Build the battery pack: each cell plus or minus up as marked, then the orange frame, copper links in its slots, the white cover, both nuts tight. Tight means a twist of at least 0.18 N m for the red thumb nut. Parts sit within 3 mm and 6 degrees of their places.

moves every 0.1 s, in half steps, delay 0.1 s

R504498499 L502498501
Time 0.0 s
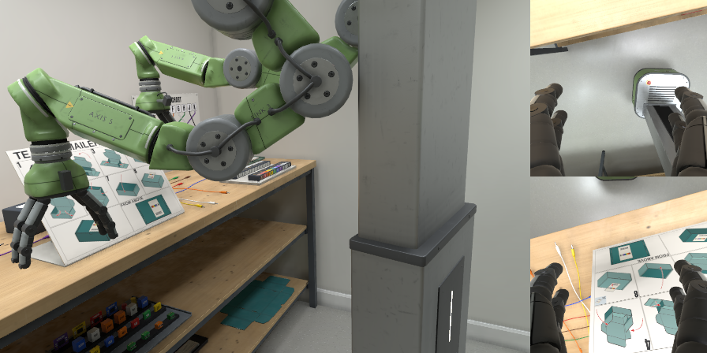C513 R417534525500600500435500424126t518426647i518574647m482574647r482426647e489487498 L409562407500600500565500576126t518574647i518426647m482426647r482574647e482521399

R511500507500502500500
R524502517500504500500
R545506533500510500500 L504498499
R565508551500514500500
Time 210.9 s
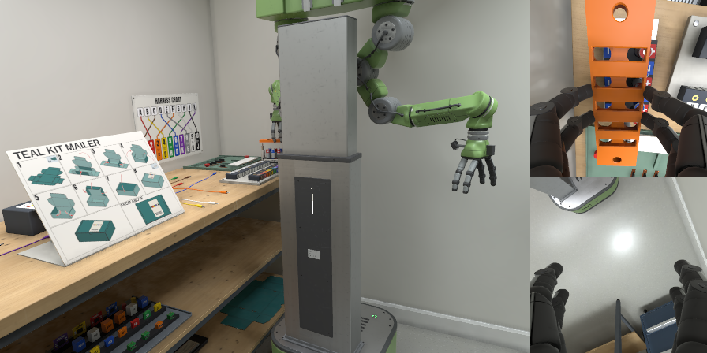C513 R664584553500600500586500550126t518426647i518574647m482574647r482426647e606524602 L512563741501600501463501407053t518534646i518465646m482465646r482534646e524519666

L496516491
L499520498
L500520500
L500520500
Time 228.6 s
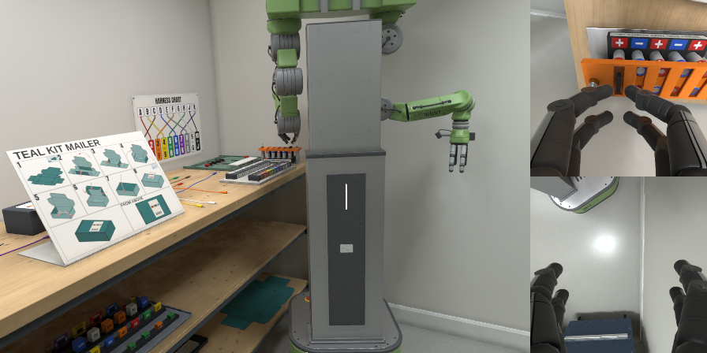C513 R688584629500600500550500586126t518426647i518574647m482574647r482426647e612524643 L525562734514593534407501536013t518514647i518485647m482486647r482514647e519532642

L444470516498474499500t500501500m500498500r500502500
L428476522498468499500m500499500
L419484524498464499500
L415492525496460499500
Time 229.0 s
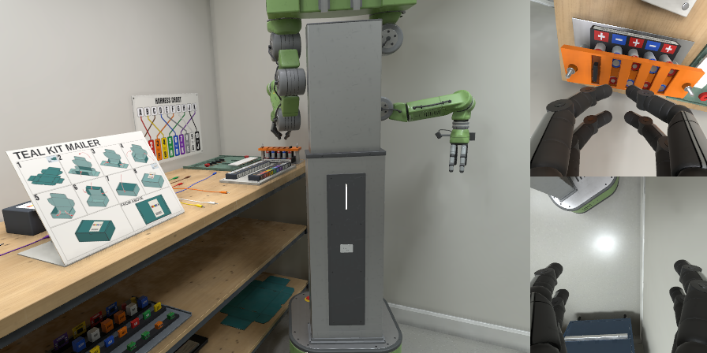C513 R688584629500600500550500586126t518426647i518574647m482574647r482426647e612524643 L512557739508593535401502516015t518516647i518485647m482484647r482516647e518530649

L415500525496460501500
Re500498500 L415504525498462501500e485504541
L415508525498462501500
L415510525498460501500
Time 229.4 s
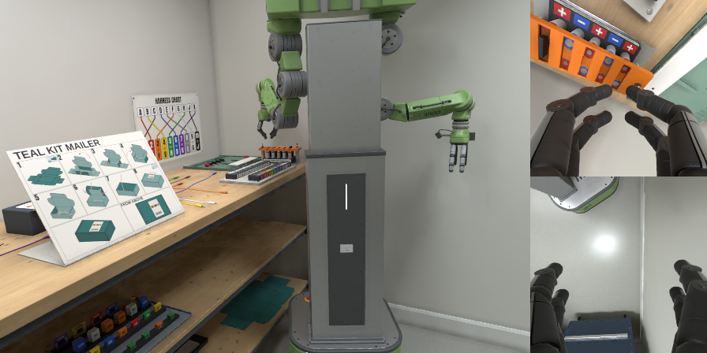C513 R688584629500600500550500586126t518426647i518574647m482574647r482426647e612524643 L495557743500594533400503491015t518516647i518485647m482484647r482516647e516529656

L415510525498460499500
L417512525498462499500
L417514525498462501500
L417514525498460501500
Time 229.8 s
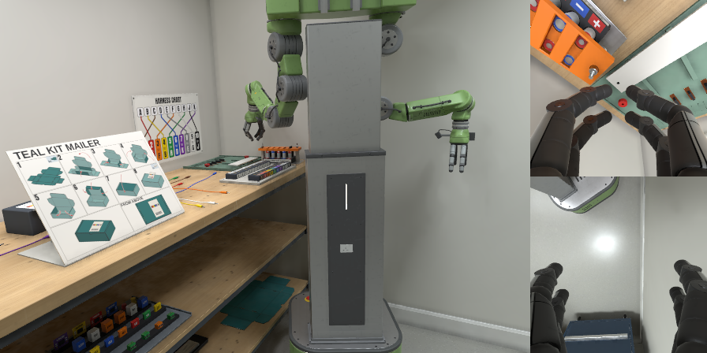C513 R687584629500600500550500586126t518426647i518574647m482574647r482426647e612524643 L476559749491595529408503462015t518516647i518485647m482484647r482516647e511528665

L417514525498460501500
L417516525498462501500
L417520525498462499500
L417526525498462499500
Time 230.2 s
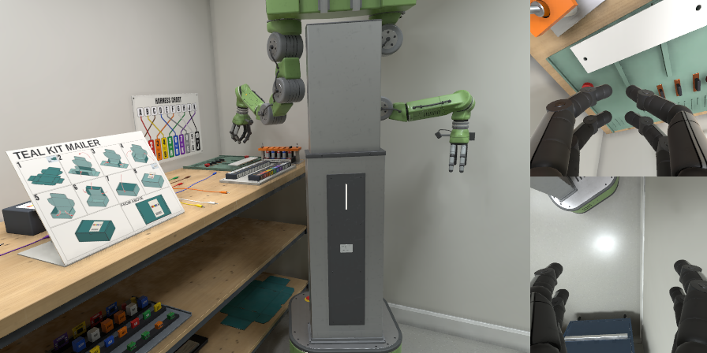C513 R687584629500600500550500586126t518426647i518574647m482574647r482426647e612524643 L458563754484596523423502437015t518516647i518485647m482484647r482516647e503525675

L417530525498462501500
L418536526498462501500
L423540523499464502500
L444534516499474502500
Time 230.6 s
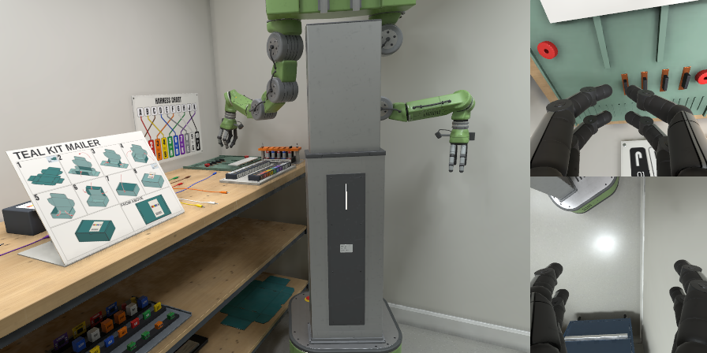C513 R687584629500600500550500586126t518426647i518574647m482574647r482426647e612524643 L437571761479597514447500415015t518516647i518485647m482484647r482516647e491518689

L464522509499484502500
L484510504501492502500
hold
hold
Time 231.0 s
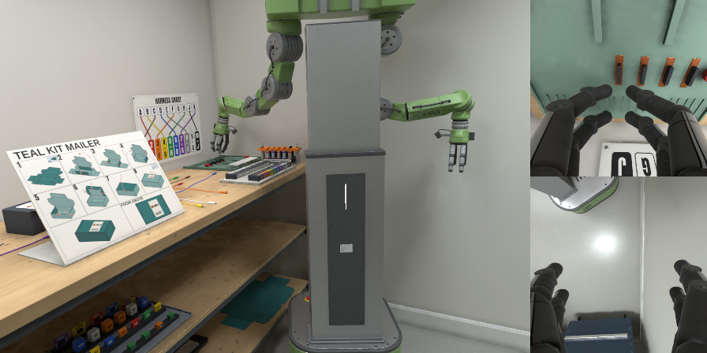C513 R687584629500600500550500586126t518426647i518574647m482574647r482426647e612524643 L429576762477597511457500410015t518516647i518485647m482484647r482516647e488516692

L502498499500500500500
hold
hold
hold
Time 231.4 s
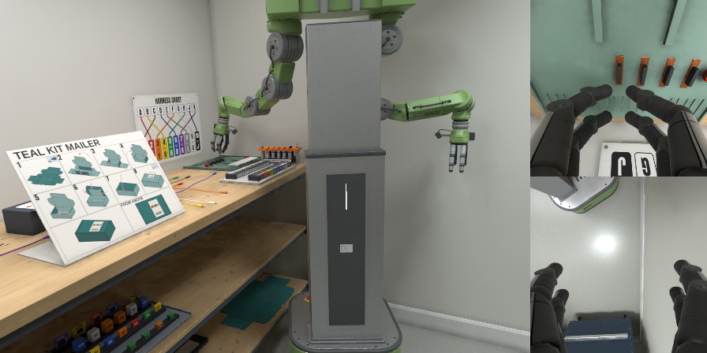C513 R687584629500600500550500586126t518426647i518574647m482574647r482426647e612524643 L430576762477597511457500410015t518516647i518485647m482484647r482516647e488516692

hold
hold
L505496497
hold
hold
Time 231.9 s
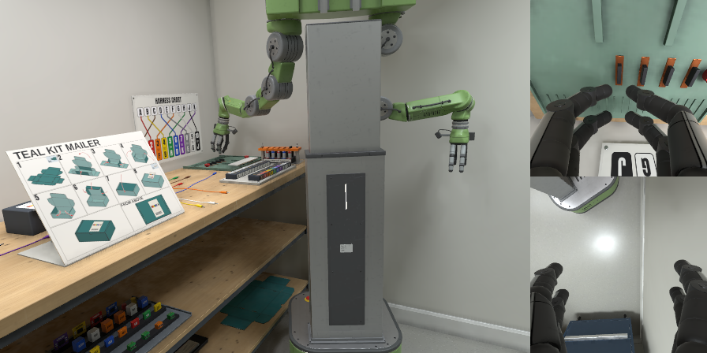C513 R687584629500600500550500586126t518426647i518574647m482574647r482426647e612524643 L430576762477597511457500410015t518516647i518485647m482484647r482516647e488516692

hold
L501508498
L501518498
L501528498
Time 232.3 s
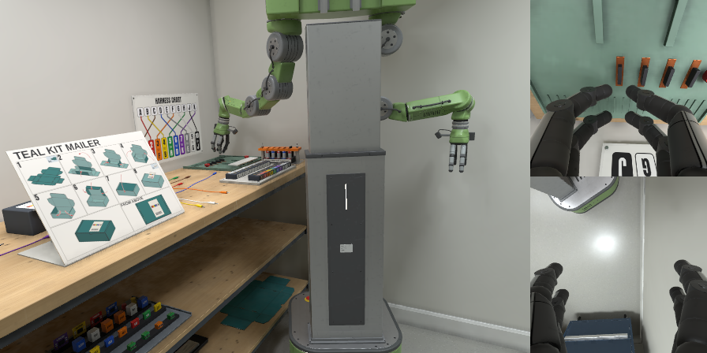C513 R687584629500600500550500586126t518426647i518574647m482574647r482426647e612524643 L430577762477597511457500410015t518516647i518485647m482484647r482516647e488517692

L501534498502502501500
L501532496
L501524496
L502516499
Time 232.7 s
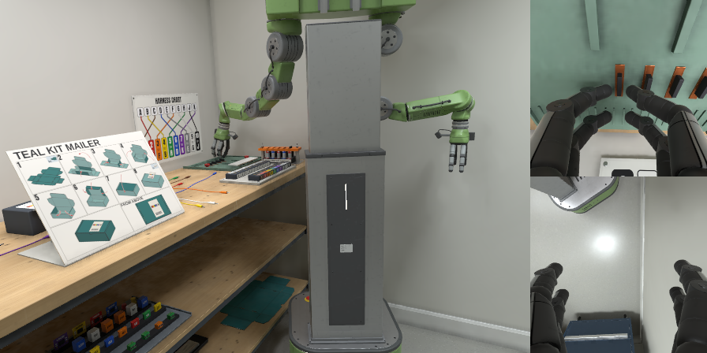C513 R687584629500600500550500586126t518426647i518574647m482574647r482426647e612524643 L430583762477597511456500410015t518516647i518485647m482484647r482516647e488518692

L502510499
hold
hold
L501498498t500497500i500504500m500503500r500496500
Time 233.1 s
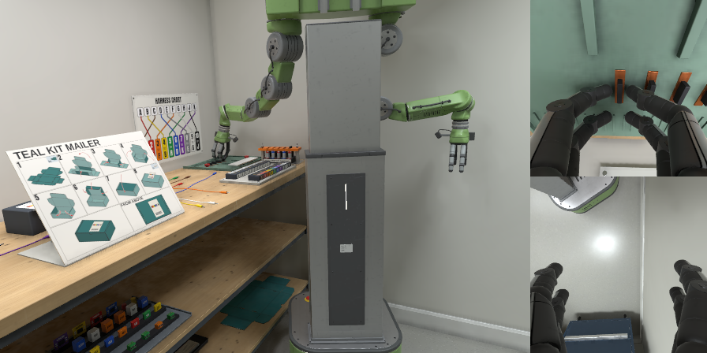C513 R687584629500600500550500586126t518426647i518574647m482574647r482426647e612524643 L430586762477597511456500410015t518516647i518485647m482484647r482516647e488518692

Lt500495500i500506500m500505500r500494500
Lt500495500m500505500
Lt500495500i500506500m500506500r500494500
Lt500495500i500506500m500506500r500494500
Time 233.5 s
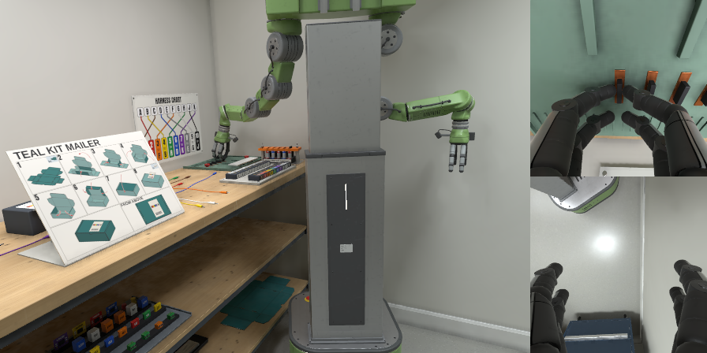C513 R687584629500600500550500586126t518426647i518574647m482574647r482426647e612524643 L430586762477597511456500410005t518511647i518490647m482489647r482511647e488518692

Lt500499500i500501500m500506500r500494500
Lt500498499i500504498m500503499r500497499
Lt500494497i500510495m500507496r500493496
Lt500490495i500516493m500512493r500488493
Lt500489495i500517492m500513493r500486493
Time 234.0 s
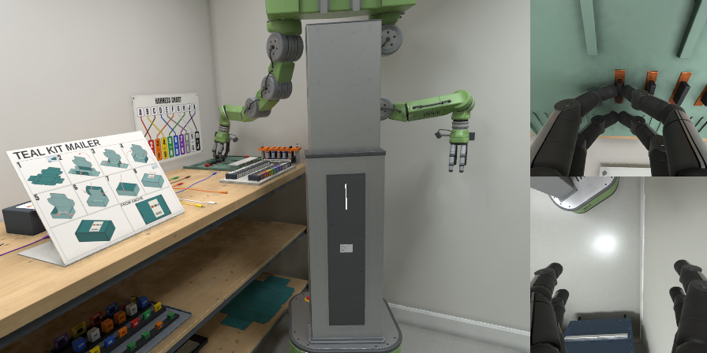C513 R687584629500600500550500586126t518426647i518574647m482574647r482426647e612524643 L430586762477597511456500410002t518509647i518492647m482494646r482506646e488518692

Lt500489495
L501492498
L501486498
L501480498
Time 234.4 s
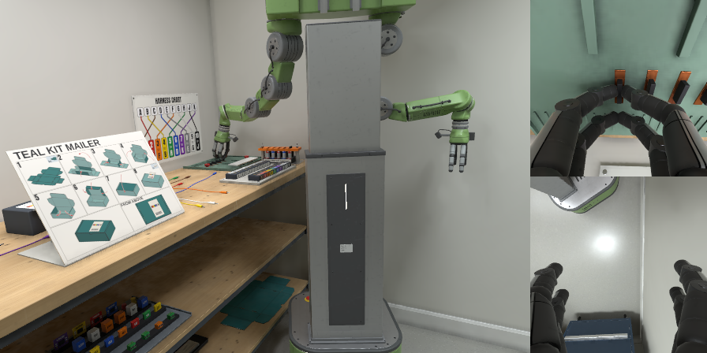C513 R687584629500600500550500586126t518426647i518574647m482574647r482426647e612524643 L430585762477597512456500410001t518509646i518492647m482494646r482505646e488518692

L503476497
L502478499
L501484498
hold
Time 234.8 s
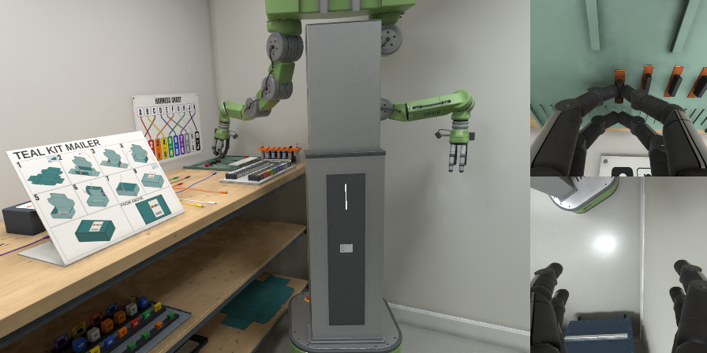C513 R687584629500600500550500586126t518426647i518574647m482574647r482426647e612524643 L430581762477597512456500410001t518509646i518492647m482494646r482505646e488518691

L501496498
hold
hold
L512484495500506500500
L525470490500512500500
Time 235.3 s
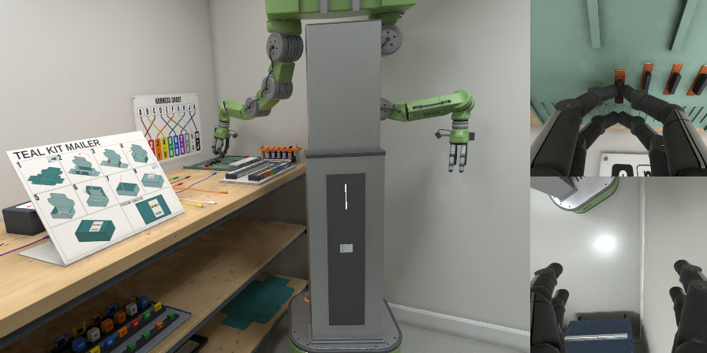C513 R687584629500600500550500586126t518426647i518574647m482574647r482426647e612524643 L430580762477597512455500410001t518509646i518492647m482494646r482505646e488518691

L545454485500520500500
L563440482500528500500
L572438480500534500500
L576446479501536498500
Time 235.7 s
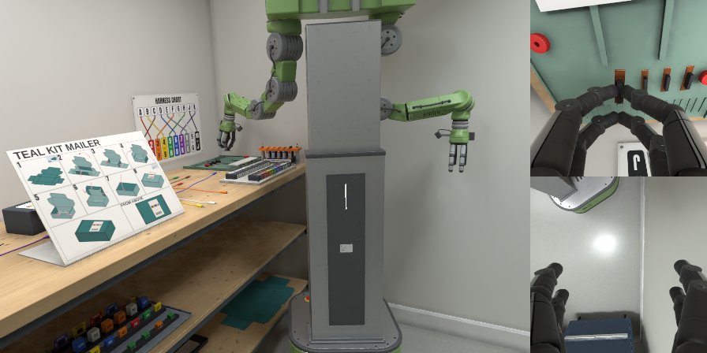C513 R687584629500600500550500586126t518426647i518574647m482574647r482426647e612524643 L443568759479596517438500422001t518509646i518492647m482494646r482505646e496521684

L579456478499538498500
L579466478499538498500
L579474478501538498500
L577480477501538498500
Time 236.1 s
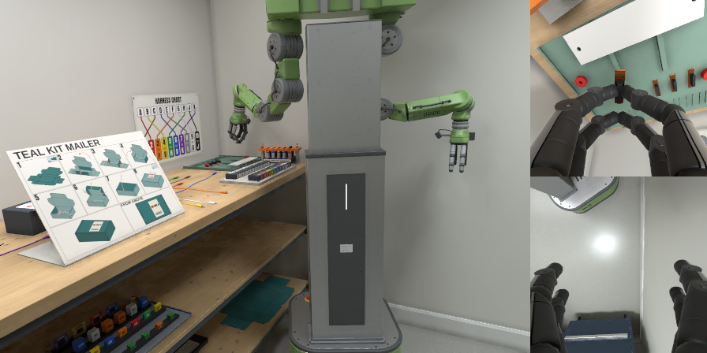C513 R687584629500600500550500586126t518426647i518574647m482574647r482426647e612524643 L458561755484596521421501439001t518509646i518492647m482494646r482505646e502523678

L579482478498538499500
L579484478498538499500
L579486478501538498500
L579486478501538498500
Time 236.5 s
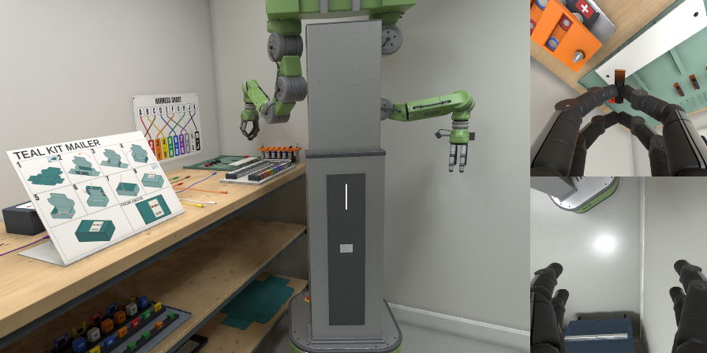C513 R687584629500600500550500586126t518426647i518574647m482574647r482426647e612524643 L475557751491596525407500464001t518509646i518492647m482494646r482505646e508524670

L579488478499540498500
L579492478499540498500
L578496480501538498500
L578500480501538498500
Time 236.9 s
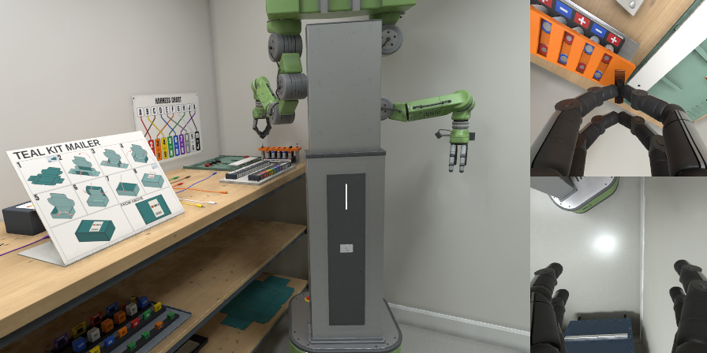C513 R688584629500600500550500586126t518426647i518574647m482574647r482426647e612524643 L494555746499596527400501495001t518509646i518492647m482494646r482505646e514525661

L579508478501538498500
L578518480499538498500
L574530479499536498500
L567538481501534498500
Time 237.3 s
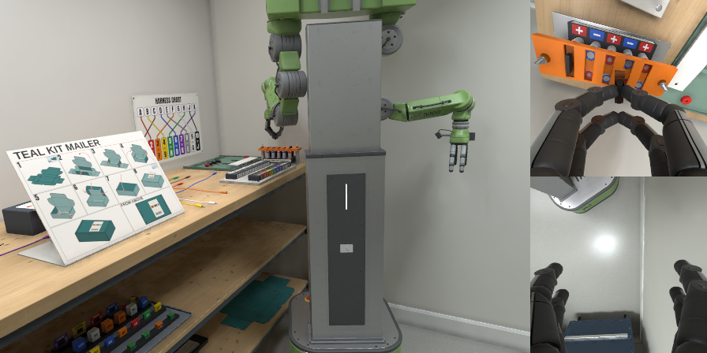C513 R688584629500600500550500586126t518426647i518574647m482574647r482426647e612524643 L509557742506596526402501520001t518509646i518492647m482494646r482505646e517526657

L552534485501526498500
L534524490501516498500
L516512496501508498500
hold
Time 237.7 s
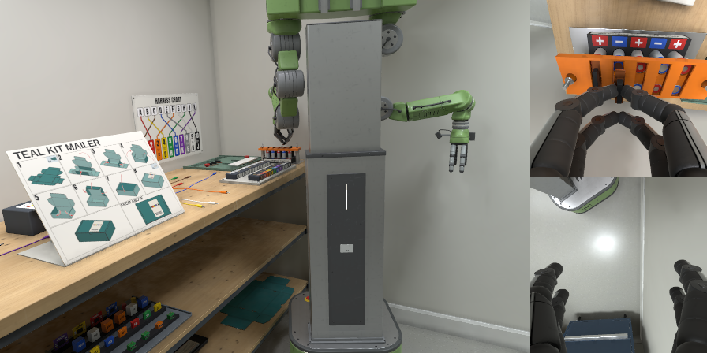C513 R688584629500600500550500586126t518426647i518574647m482574647r482426647e612524643 L520564739511596525407502537001t518509646i518492647m482494646r482505646e519529652

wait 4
L499500498
hold
hold
hold
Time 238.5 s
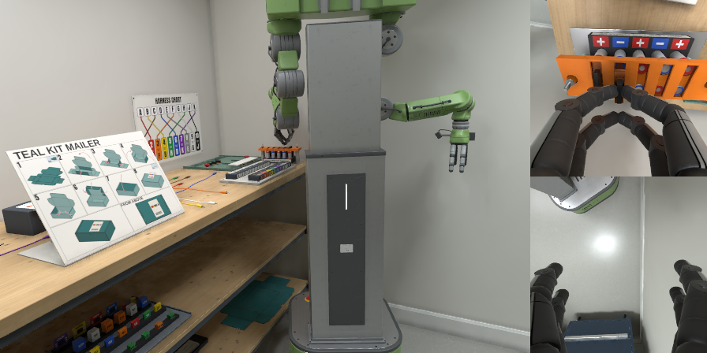C513 R688584629500600500550500586126t518426647i518574647m482574647r482426647e612524643 L520564739512596525407502537001t518509646i518492647m482494646r482505646e519529651

L498502499502500499500
L500506500507500498500
L501508498511500497500
L501510498511502497500
L499510498507502498500
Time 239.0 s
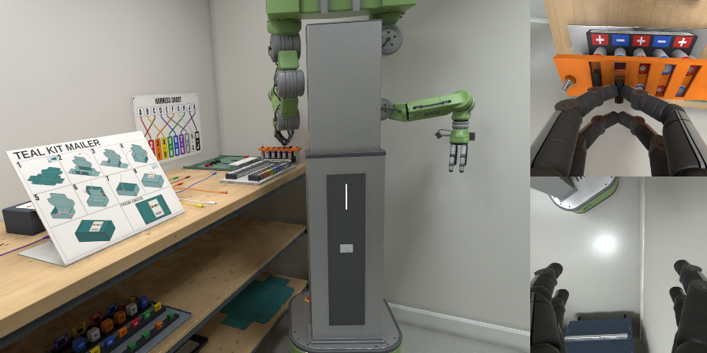C513 R688584629500600500550500586126t518426647i518574647m482574647r482426647e612524643 L520566739513595529407502537001t518509646i518492647m482494646r482505646e519531649

L499510498504500499500
L500508500
L500506500
L499502496
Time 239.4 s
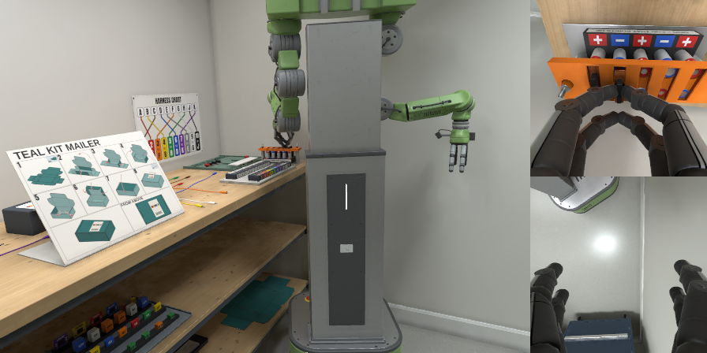C513 R688584629500600500550500586126t518426647i518574647m482574647r482426647e612524643 L520568739514593533407501538001t518509646i518492647m482494646r482505646e519532646

L498500493
hold
hold
hold
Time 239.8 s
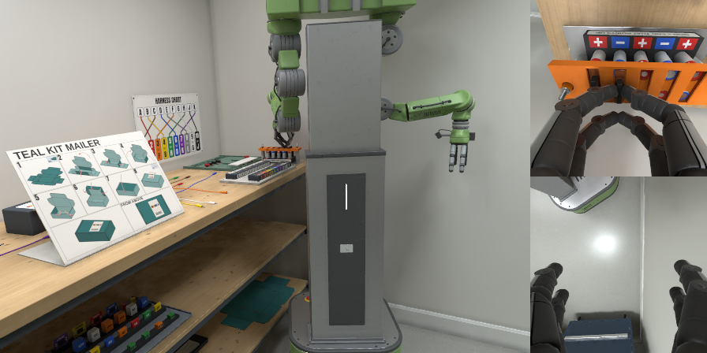C513 R688584629500600500550500586126t518426647i518574647m482574647r482426647e612524643 L520568739514593532407501538001t518509646i518492647m482494646r482505646e519532645

Lt500492496i500512495m500509495r500490495
Lt500497499i500504499m500503499r500497499
Lt500501500i500499500m500499500r500501500
Lt500501500m500499500
Lt500502500i500498500m500498500r500502500
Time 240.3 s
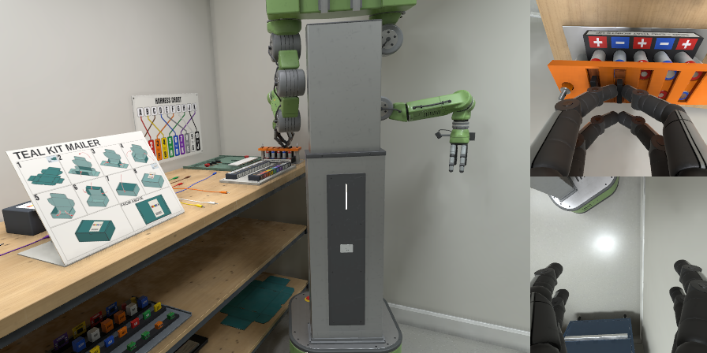C513 R688584629500600500550500586126t518426647i518574647m482574647r482426647e612524643 L519568739514593532407501538002t518510647i518492647m482493646r482506646e519532645

Lt500502500i500497500m500498500r500502500
Lt500504500i500495500m500496500r500504500
Lt500504500i500495500
Lt500504500i500495500
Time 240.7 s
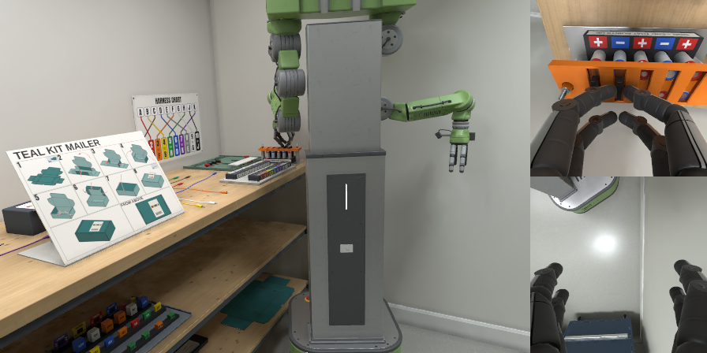C513 R688584629500600500550500586126t518426647i518574647m482574647r482426647e612524643 L520568739514593532407501538007t518512647i518489647m482491646r482509646e519532645

Lt500503500i500498500
hold
L498494499i500501500
L498488499
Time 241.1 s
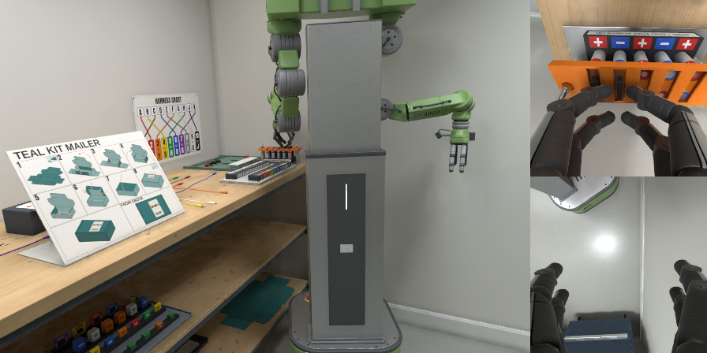C513 R688584629500600500550500586126t518426647i518574647m482574647r482426647e612524643 L520568739514594532407501538015t518516646i518485647m482488646r482511646e519532646

L501480498t500498500i500499500m500499500r500502500
L501474498i500499500m500498500r500503500
L494474500500498500500m500497500r500503500
L485476502498492499500t500501500i500499500r500503500
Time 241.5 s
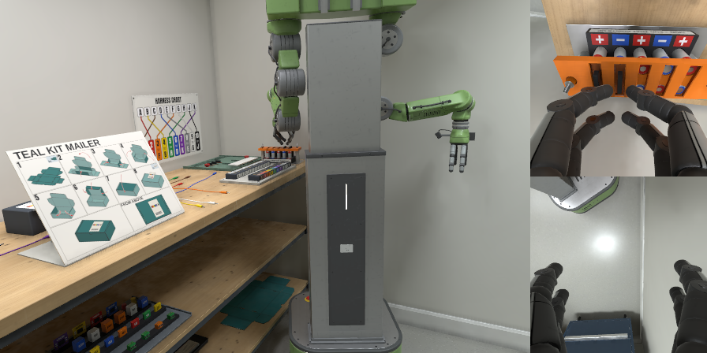C513 R688584629500600500550500586126t518426647i518574647m482574647r482426647e612524643 L519564739514593533407501538014t518515646i518485647m482488646r482512646e519531646

L464474505498482499500t500501500m500498501
L435470509498472499500m500498501r500502500
L407476516496458499500
L385486521496446499500
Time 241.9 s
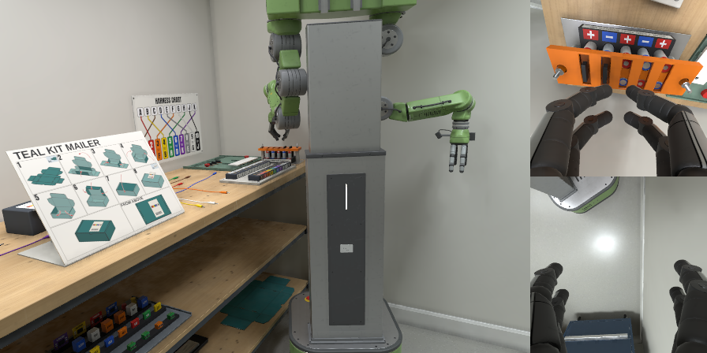C513 R688584629500600500550500586126t518426647i518574647m482574647r482426647e612524643 L509558740510594533402502522015t518516646i518484647m482484647r482515646e518528652

L374498520496442501500
L372508521496440501500
L372514521496440501500
L370518521496440501500
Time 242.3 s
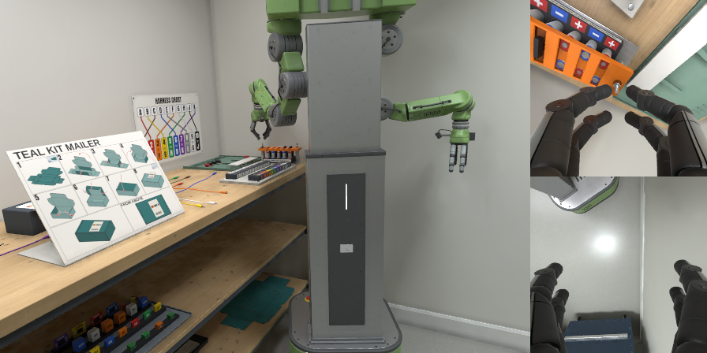C513 R688584629500600500550500586126t518426647i518574647m482574647r482426647e612524643 L482558745497595531402504478015t518516646i518484647m482484647r482516646e512526662

L373520519496440501500
L376522520498442501500
L387524519497446503500
L398528518497452503500
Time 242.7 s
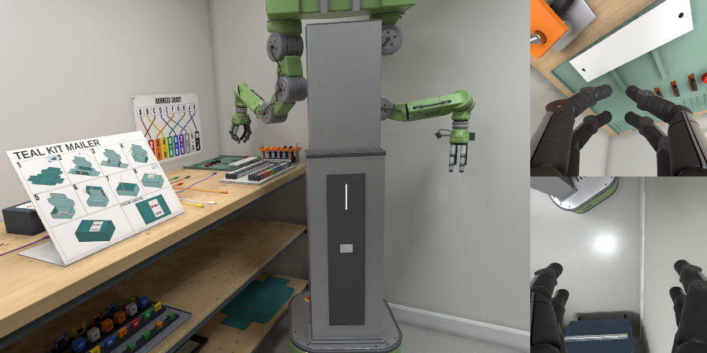C513 R687584629500600500550500586126t518426647i518574647m482574647r482426647e612524643 L457562749487596524418503443015t518516646i518484647m482484647r482516646e504524671

L413530516498458501500
Re500498500 L424532513499464502500e461494537
L433532511499468502500
L440534509499472502500
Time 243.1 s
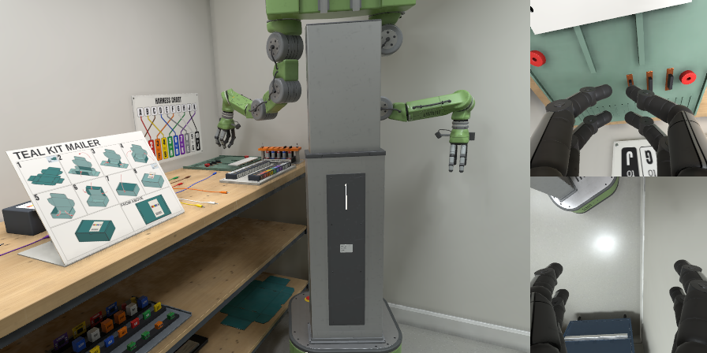C513 R687584629500600500550500586126t518426647i518574647m482574647r482426647e612524643 L435570753480597516442501418015t518516646i518484647m482484647r482516646e492520682

L453528506499478502500
L470522504499484502500
L485510502499492502500
hold
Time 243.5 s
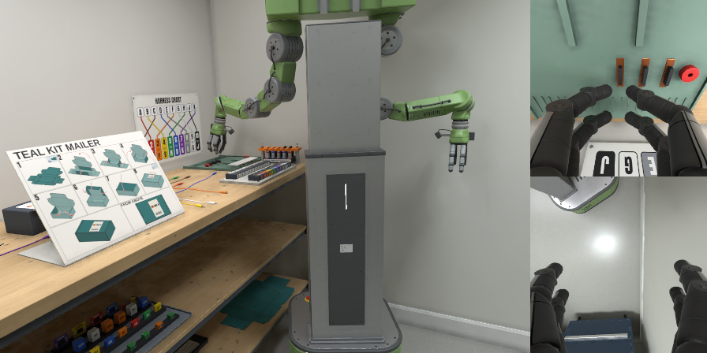C513 R687584629500600500550500586126t518426647i518574647m482574647r482426647e612524643 L426576754477597511455500411015t518516646i518484647m482484647r482516646e487518687

hold
hold
hold
hold
